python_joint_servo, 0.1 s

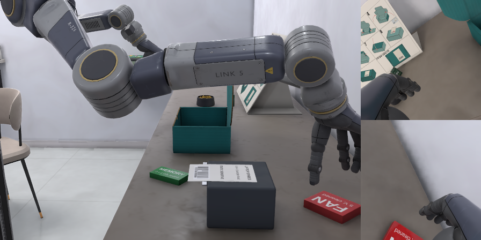R joints 61 66 -50 43 74 -72 -52, 565 -536 77, 0 0 -100, 94 33 0, 87, tips 15 -4 124, 21 98 127, 4 98 125, -13 99 121, -28 98 105. L joints 76 75 -92 124 53 -68 41, 430 230 132, 0 0 -100, -99 17 0, 96, tips 15 12 123, 21 -106 124, 4 -107 125, -13 -107 122, -28 -104 102. Torso joints 624. Base. Camera 135 -1070 342, 27 93 -26, 96 -28 -1
right.servo_j([1.070, 1.150, -0.881, 0.747, 1.285, -1.249, -0.914])
right.gripper.move(0.087)
right.move_thumb(0.015, -0.004, 0.124)
right.move_index(0.021, 0.098, 0.127)
right.move_middle(0.004, 0.098, 0.125)
right.move_ring(-0.013, 0.099, 0.121)
right.move_little(-0.028, 0.098, 0.105)
left.servo_j([1.329, 1.304, -1.602, 2.160, 0.927, -1.182, 0.708])
left.gripper.move(0.096)
left.move_thumb(0.015, 0.012, 0.123)
left.move_index(0.021, -0.106, 0.124)
left.move_middle(0.004, -0.107, 0.125)
left.move_ring(-0.013, -0.107, 0.122)
left.move_little(-0.028, -0.104, 0.102)
torso.move(0.624)
base.move(0.000, 0.000, 0.000)

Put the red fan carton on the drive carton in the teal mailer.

right.servo_j([1.054, 1.116, -0.875, 0.706, 1.279, -1.212, -0.963])
right.move_index(0.021, 0.102, 0.125)
left.move_thumb(0.016, 0.012, 0.123)
left.move_middle(0.004, -0.106, 0.125)
left.move_ring(-0.012, -0.107, 0.122)
left.move_little(-0.028, -0.104, 0.103)
